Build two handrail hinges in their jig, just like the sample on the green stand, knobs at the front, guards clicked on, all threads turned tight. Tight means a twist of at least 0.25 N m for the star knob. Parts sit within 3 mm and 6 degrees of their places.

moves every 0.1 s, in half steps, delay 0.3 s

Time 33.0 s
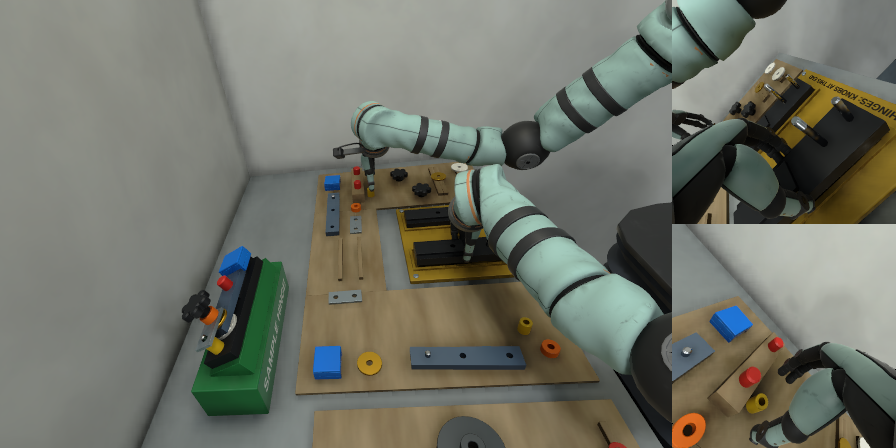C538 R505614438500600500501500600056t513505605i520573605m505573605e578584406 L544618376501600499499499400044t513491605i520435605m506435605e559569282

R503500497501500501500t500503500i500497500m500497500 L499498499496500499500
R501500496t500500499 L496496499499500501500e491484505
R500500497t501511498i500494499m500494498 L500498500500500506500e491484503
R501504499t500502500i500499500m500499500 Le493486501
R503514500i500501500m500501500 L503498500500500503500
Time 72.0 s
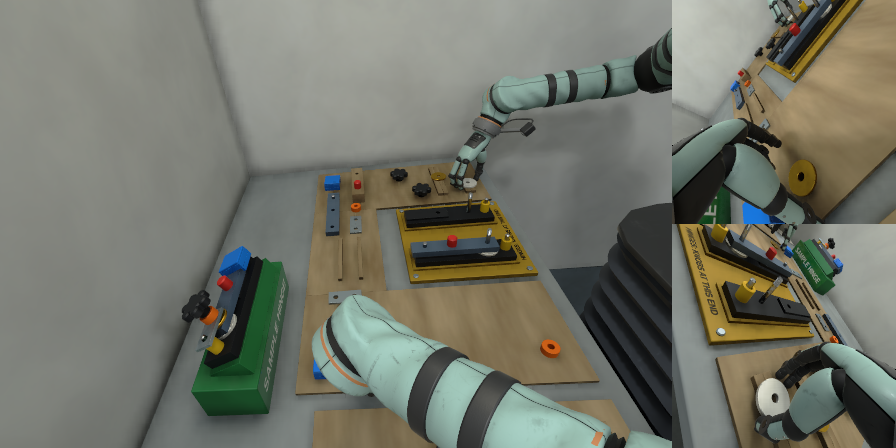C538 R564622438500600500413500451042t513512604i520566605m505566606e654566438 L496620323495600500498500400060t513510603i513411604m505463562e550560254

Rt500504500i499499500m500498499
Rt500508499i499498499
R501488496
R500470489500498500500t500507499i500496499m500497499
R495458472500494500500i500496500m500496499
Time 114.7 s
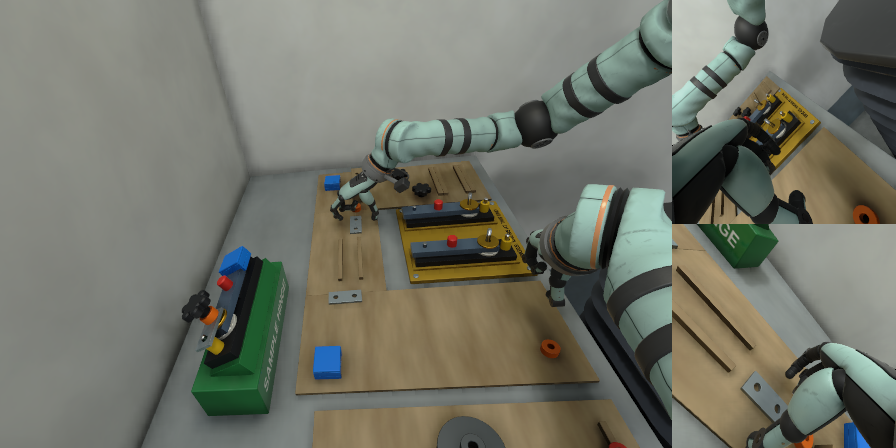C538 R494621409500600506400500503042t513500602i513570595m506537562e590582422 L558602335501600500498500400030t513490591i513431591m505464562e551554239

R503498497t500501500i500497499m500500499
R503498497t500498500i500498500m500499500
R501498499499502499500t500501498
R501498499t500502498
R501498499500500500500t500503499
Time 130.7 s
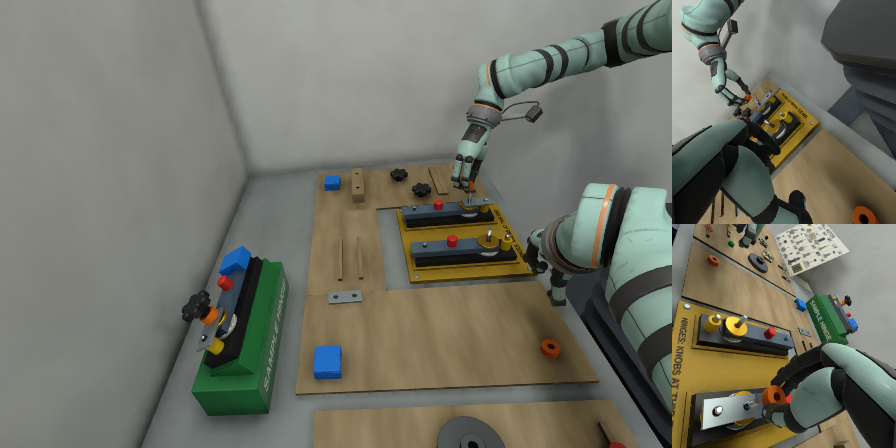C538 R554603406499600501428500431017t513524604i520554605m505554605e636555450 L558602335501600500498500400030t513490591i513431591m505464562e551554239

hold
R504498499
R508498500499500499500
R507500499
R501502499
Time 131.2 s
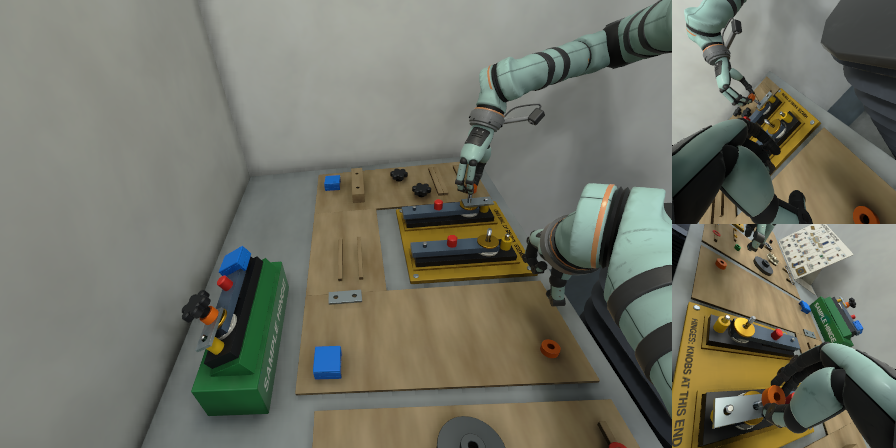C538 R555604406500600500429500429017t513524604i520554605m505554605e638555450 L558602335501600500498500400030t513490591i513431591m505464562e551554239

R497504497
R494506497
R499504499
R504502499
hold
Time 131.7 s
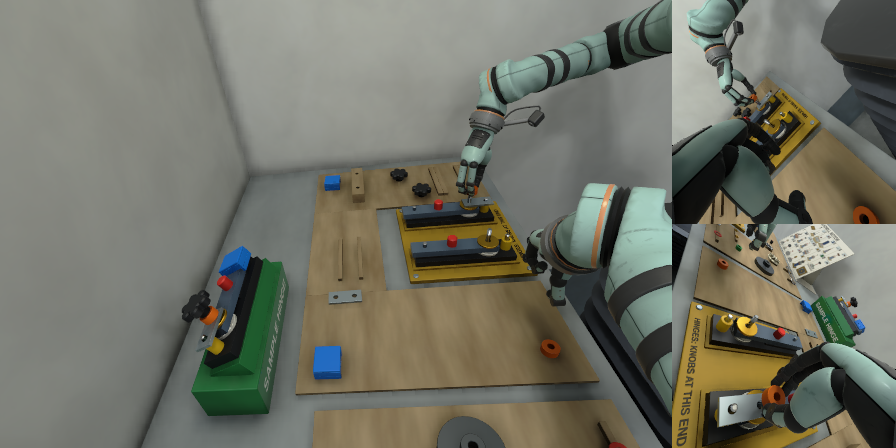C538 R555606406501600499429500429017t513524604i520554605m505554605e638556449 L558602335501600500498500400030t513490591i513431591m505464562e551554239

Rt502513497i499493498
hold
R501498499
R501500499
R501508499
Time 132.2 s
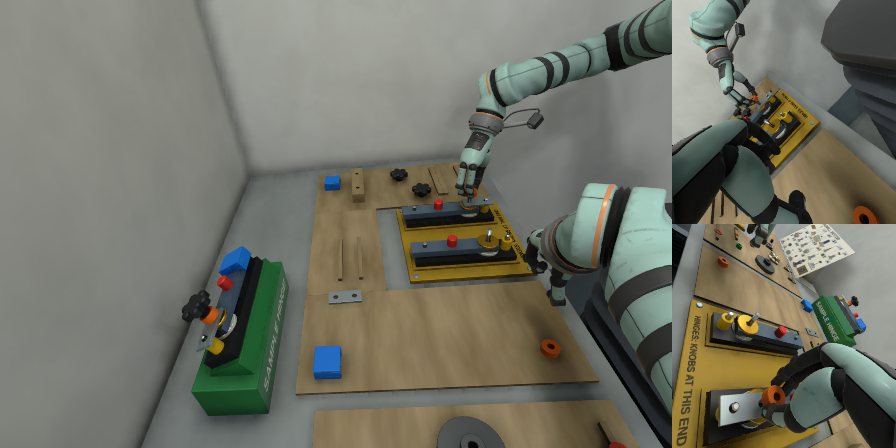C538 R555607406501600499429500429017t513524604i520554605m505554605e638556449 L558602335501600500498500400030t513490591i513431591m505464562e551554239

R503518497
R503516497
R501508499e502514493
R501502499
hold
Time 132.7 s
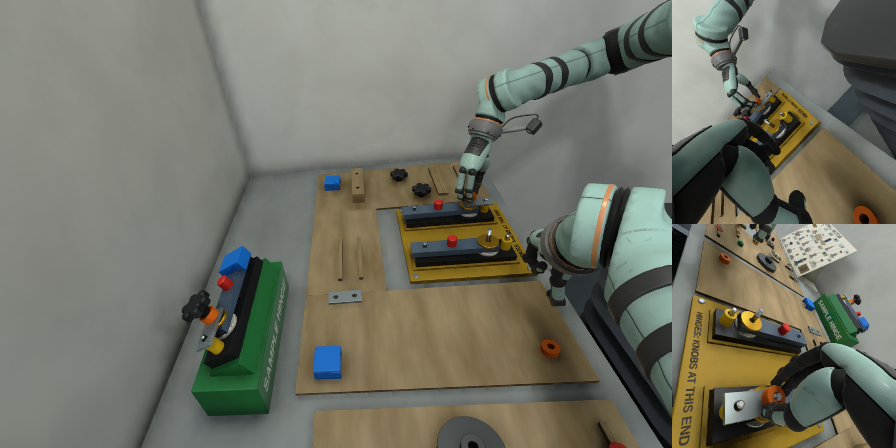C538 R555610406501600499429500429017t513524605i520554605m505554605e638558448 L558602335501600500498500400030t513490591i513431591m505464562e551554239

hold
Rt501510497i499495498m500495498
Rt500503499i500498499m500498499
Rt500499500i500501500m500501500
Rt500499500i500502500m500501500
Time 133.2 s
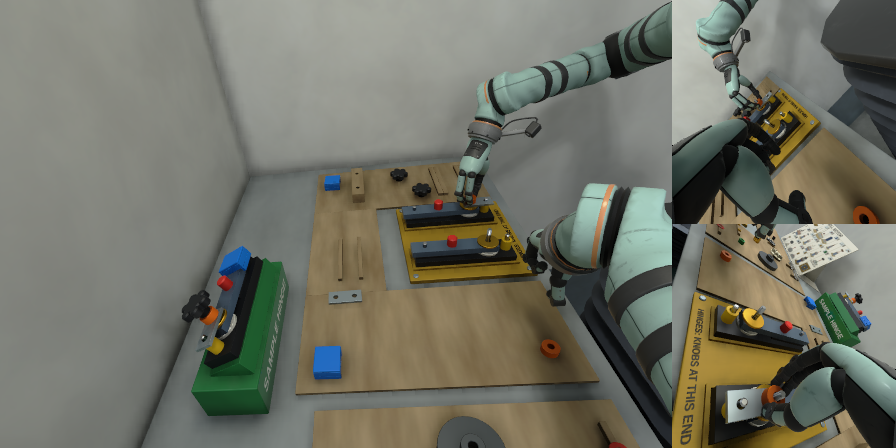C538 R555611406501600499429500429017t514524605i520554605m505554605e638560447 L558602335501600500498500400030t513490591i513431591m505464562e551554239

Rt500499500i500502500m500502500
Rt500498500i500502500m500502500
Rt500494500i500505500m500506500
Rt500490500i500510500m500510500
Rt500489500i500512500m500512500
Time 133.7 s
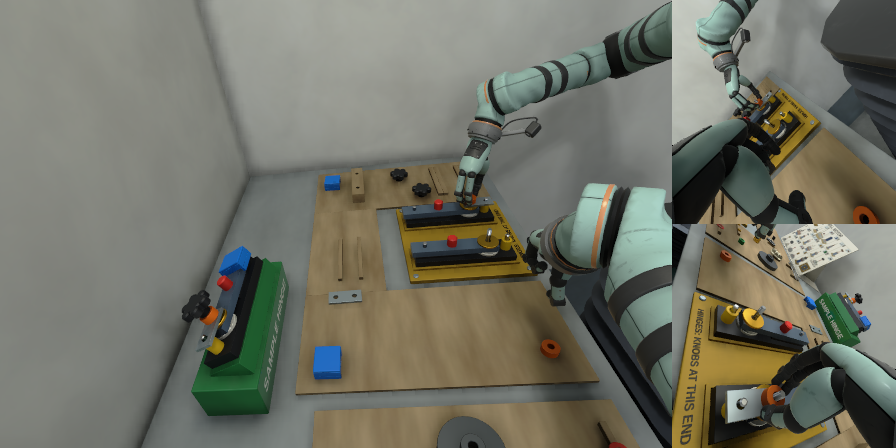C538 R555611406501600499429500429022t513522605i520556605m506556605e638560447 L558602335501600500498500400030t513490591i513431591m505464562e551554239

hold
hold
hold
hold
hold
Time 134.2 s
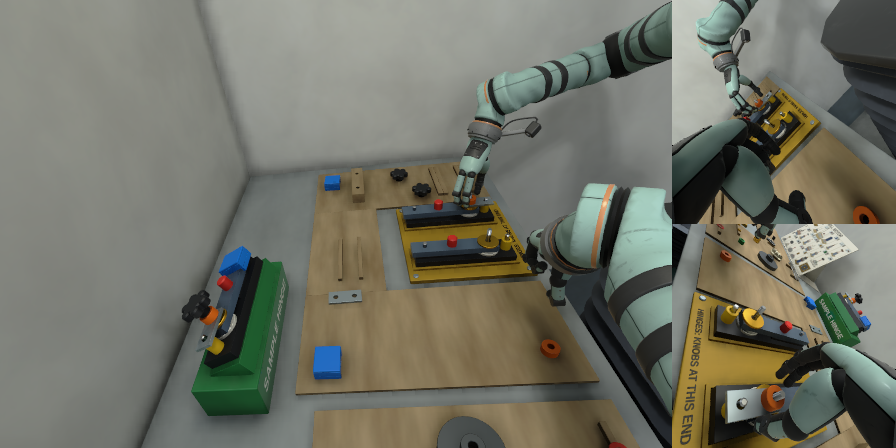C538 R555611406501600499429500429046t513510605i520569605m506569605e638560447 L558602335501600500498500400030t513490591i513431591m505464562e551554239

hold
R503488497
R503478500
R494474511500504500500
R484478524500510500500
R468490547500518500500
R451500573501524501500
R439506592501530501500e472510499
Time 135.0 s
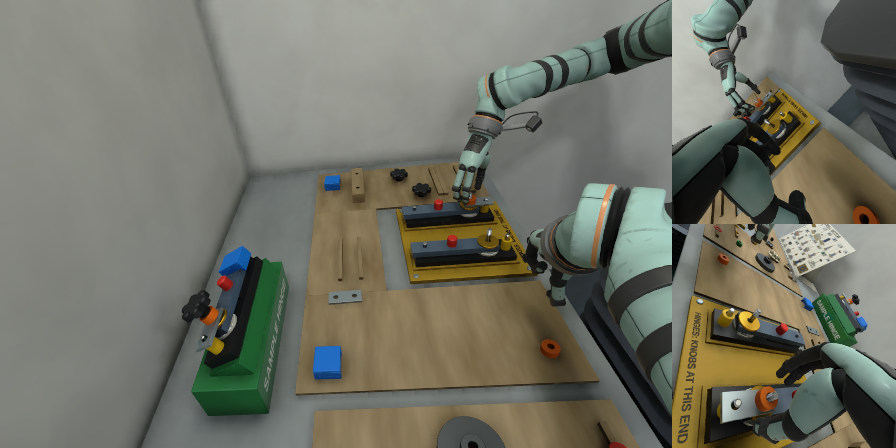C538 R555608407501600499428500430047t513510605i520569605m506570605e638557449 L558602335501600500498500400030t513490591i513431591m505464562e551554239

R432508602501534501500e462514498
R429508608503536500500e453514498
R430508606503536500500
R437506594503534503500
R448506578503528503500
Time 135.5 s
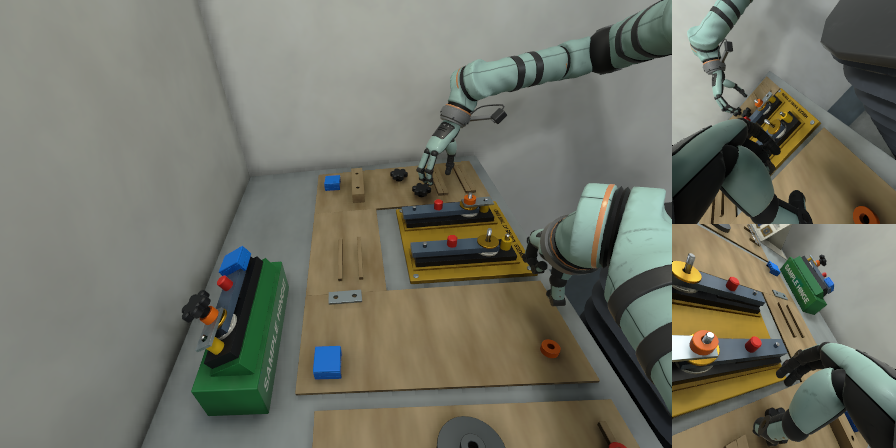C538 R541608428500600499414500449047t513510605i520569605m506570605e632558449 L558602335501600500498500400030t513490591i513431591m505464562e551554239

R465510553504520501500
R481514529503512500500
R493510513
hold
hold
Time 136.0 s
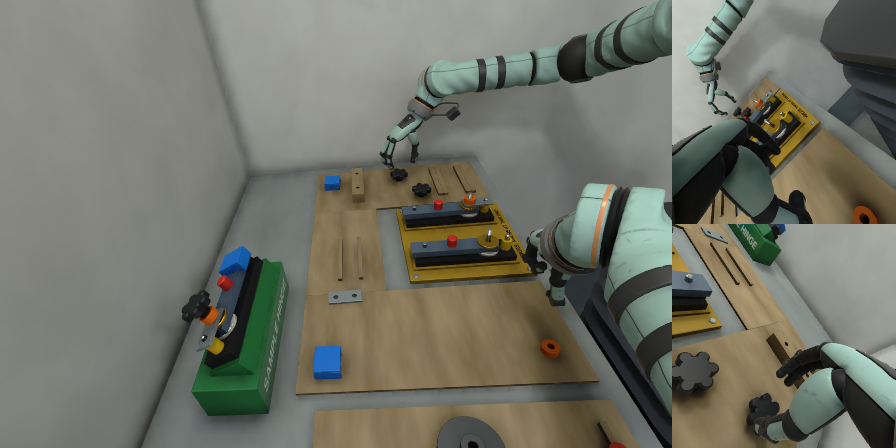C538 R525611451500600499403500474047t513510605i520569605m506570605e619561448 L558602335501600500498500400030t513490591i513431591m505464562e551554239

hold
R501506499501500501500t500495500i500505500m500505500
R501514499
R501520499
R501522499m500501500
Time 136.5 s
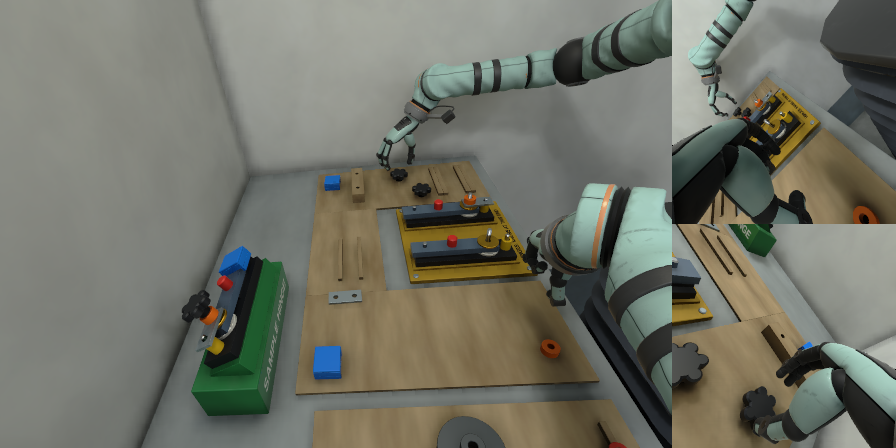C538 R524613453500600500403500476048t513510605i520569605m506570605e617562448 L558602335501600500498500400030t513490591i513431591m505464562e551554239

R503518497
R503512497
R501506499
hold
hold
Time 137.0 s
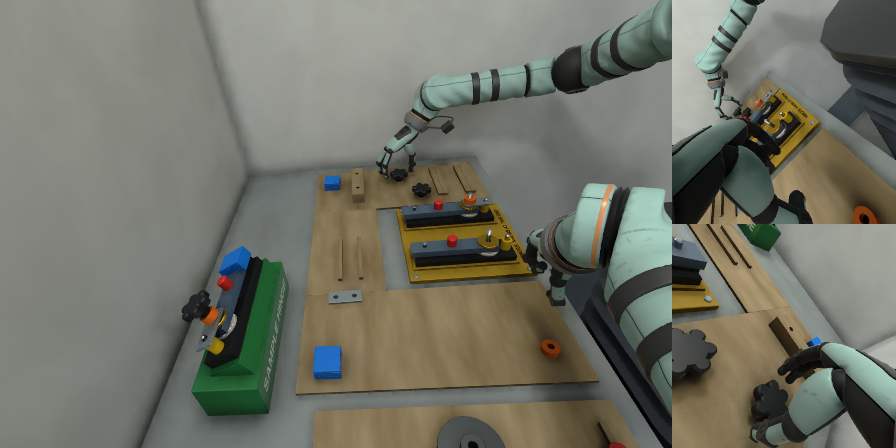C538 R524619453500600500403500476057t513505605i521574605m506574605e617565446 L558602335501600500498500400030t513490591i513431591m505464562e551554239

hold
Rt500504500i499494500m500495500
hold
Rt500504500i500494500m500495500
Rt500504500i500495500m500495500
Ri500495500m500495500
Rt499504500i500495500m500495500
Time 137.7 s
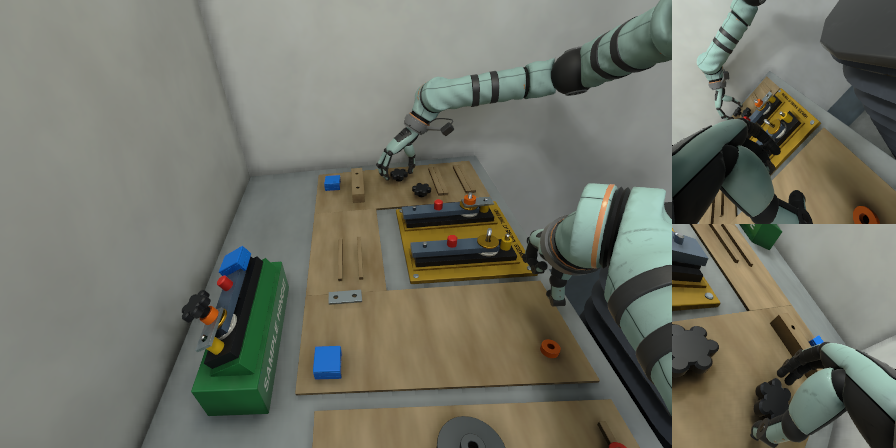C538 R524620453500600500403500476051t513507605i520570605m506571605e617565446 L558602335501600500498500400030t513490591i513431591m505464562e551554239

Rt499504500i500495500m500495500
Rt500504500i500495500m500495500
Rt500501500i500501500m500495500
Ri500499500m500499500
Rt501510498i500495499m500496498
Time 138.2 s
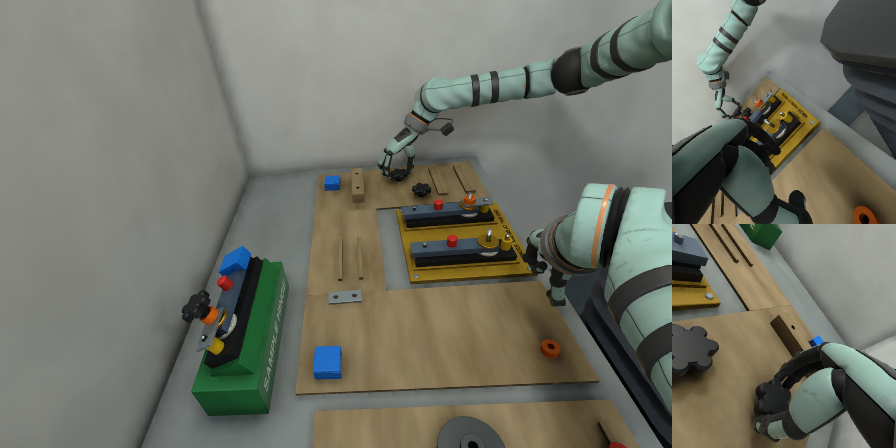C538 R524620453500600500403500476039t513512605i520563605m506564605e617565446 L558602335501600500498500400030t513490591i513431591m505464562e551554239

Rt501520496i499490498m499492497
Rt502526493i499488497m499489496
hold
R503486494500498500500t502524494i498486497m500488496
R507470490500490500500
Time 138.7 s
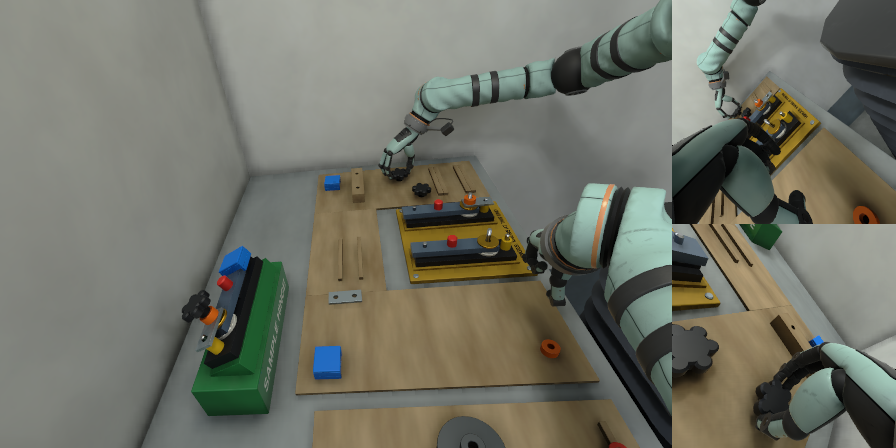C538 R524620453500600500403500476034t513514604i520561605m505561605e617565446 L558602335501600500498500400030t513490591i513431591m505464562e551554239

R515464480501474501500
R523470466500454500500
R533476454500436500500
R541476444500420500500
R544474436499410499500
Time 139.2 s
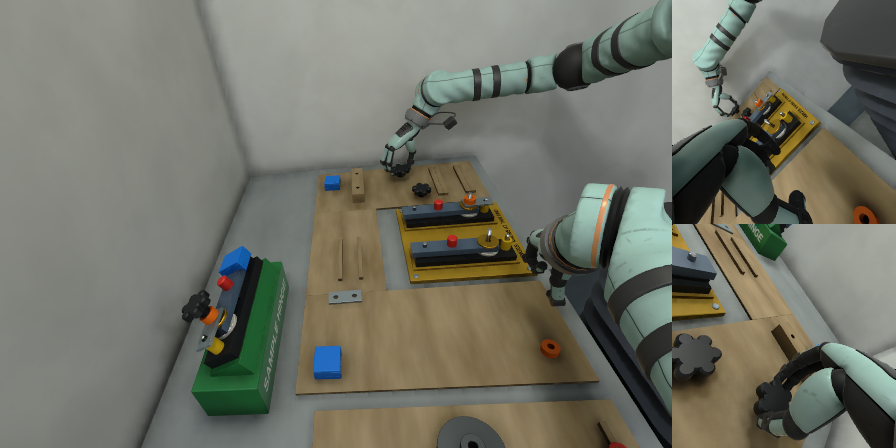C538 R525616451499600501406500467033t513515604i519561605m506559605e618563447 L558602335501600500498500400030t513490591i513431591m505464562e551554239

R545474434499408499500
R545474434500408497500
R545472434500408497500
R545472434499408499500
R545472434499406499500
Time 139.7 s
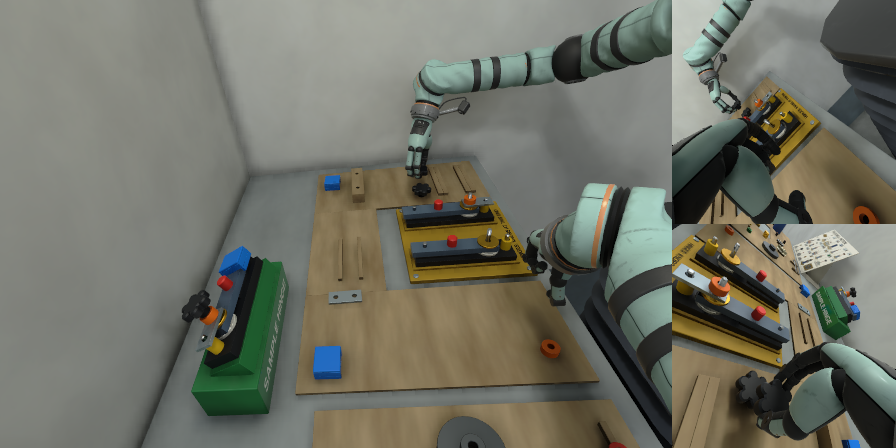C538 R535610436499600501452500412033t513515604i519561605m506559605e616560449 L558602335501600500498500400030t513490591i513431591m505464562e551554239

R546474436499408499500e459488498
R545474437500408497500e458488496
R544476439500412497500t501524494i499487497m499489497
R538478444500422500500
R531486457500440500500
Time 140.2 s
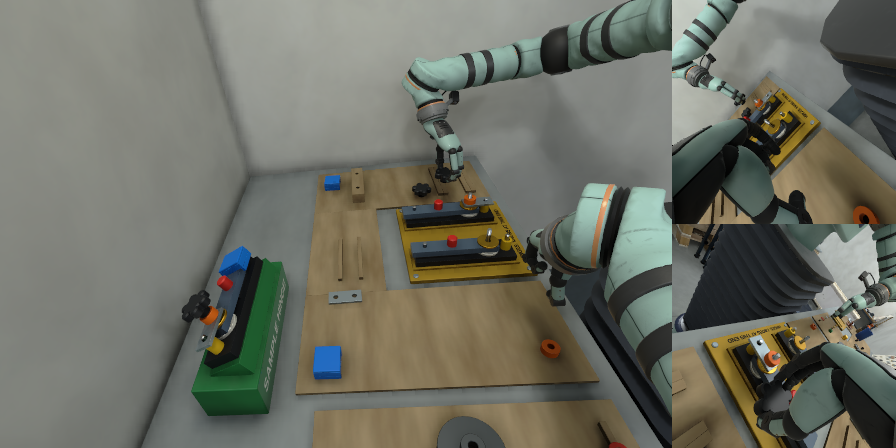C538 R547604419499600500537501407033t513515604i519561605m506559605e607555449 L558602335501600500498500400030t513490591i513431591m505464562e551554239

R520502472500462497500
R510510485499480499500
hold
R503500497
hold
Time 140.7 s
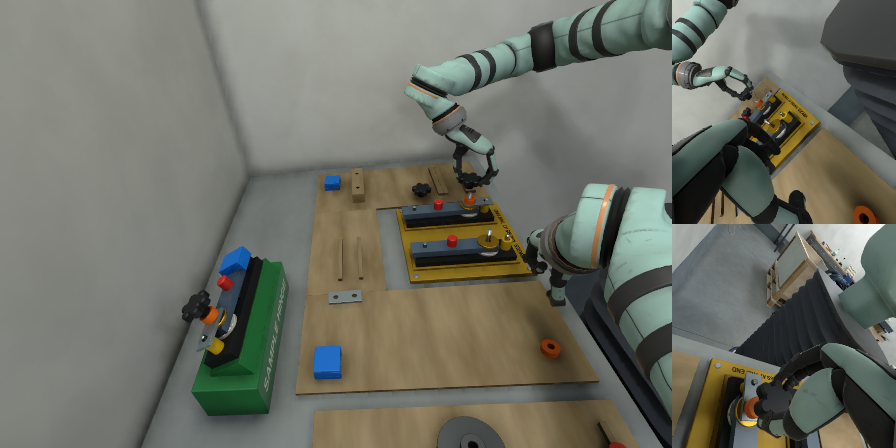C538 R556601406500600501584501446033t513515604i520561605m505560605e598552448 L558602335501600500498500400030t513490591i513431591m505464562e551554239

R503496497
R503498497
R503502500500500497500
R503504500
R503502500
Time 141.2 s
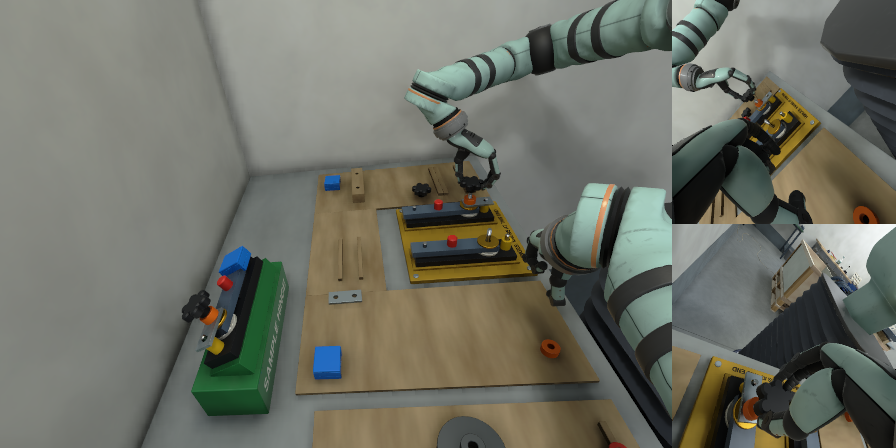C538 R556602406500600500586500449033t513515604i520561605m505560605e598553448 L558602335501600500498500400030t513490591i513431591m505464562e551554239

R503502497
R504502496
R504504496
R503504497
R501504499
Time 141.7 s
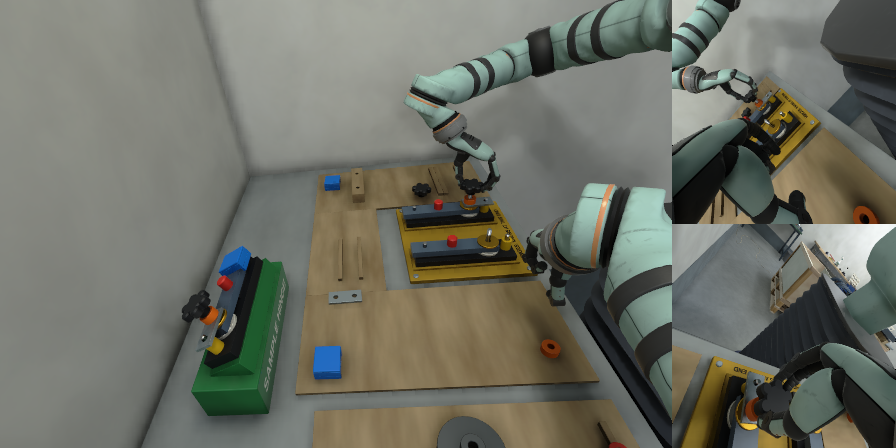C538 R556604406501600500586499449033t513515604i520561605m505560605e598554447 L558602335501600500498500400030t513490591i513431591m505464562e551554239

R501500499
hold
hold
R501498499501522501500
R501498496501548501500t500525493e534516503
R501498496500576500500
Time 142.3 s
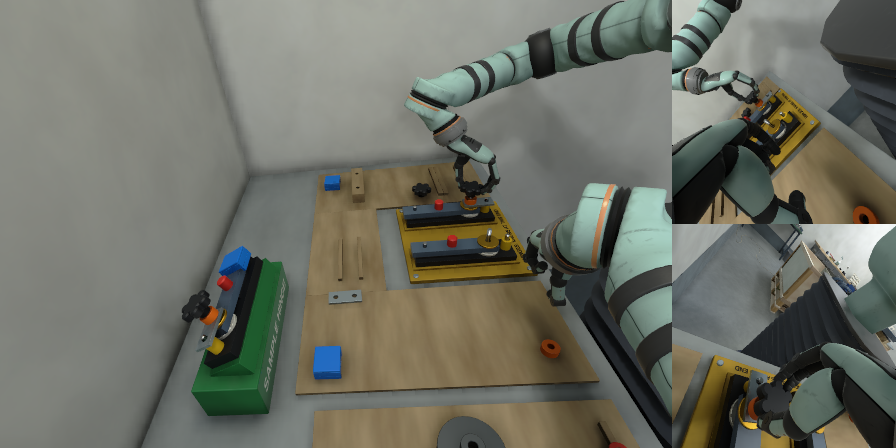C538 R556605406501600500586499449032t512515604i520560605m505559605e598555447 L558602335501600500498500400030t513490591i513431591m505464562e551554239

R501498496499596501500e575524506
R500498494500606503500
R500498494501608501500
R499498496500608500500t503525494e594524490
R497498497499608501500
